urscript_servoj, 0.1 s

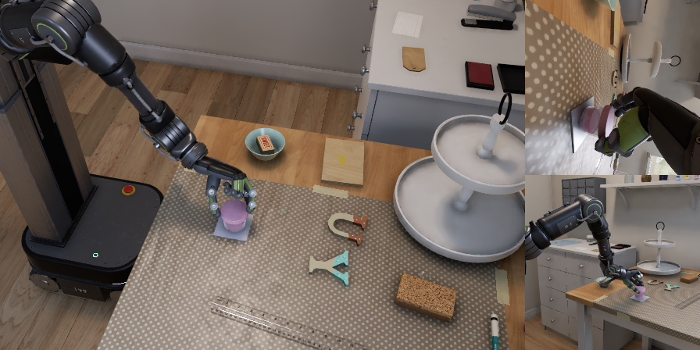R joints 126 23 3 103 16 42 -79, 580 -295 56, 31 -65 -69, 93 34 10, 57, tips 16 12 114, 26 88 113, 7 83 114, -12 47 58, -25 45 53. Torso joints 713. Camera 775 -1002 953, -13 67 -73, 98 21 2
servoj([2.1987, 0.3935, 0.0457, 1.7950, 0.2856, 0.7396, -1.3769])
rq_move(79)
set_thumb([0.016, 0.012, 0.114])
set_index([0.026, 0.088, 0.113])
set_middle([0.007, 0.083, 0.114])
set_ring([-0.012, 0.047, 0.058])
set_little([-0.025, 0.045, 0.053])
set_torso([0.713])

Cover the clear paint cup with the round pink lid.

rq_move(36)
set_thumb([0.016, 0.004, 0.114])
set_index([0.026, 0.095, 0.111])
set_middle([0.007, 0.096, 0.114])
set_ring([-0.012, 0.046, 0.061])
set_little([-0.025, 0.044, 0.056])
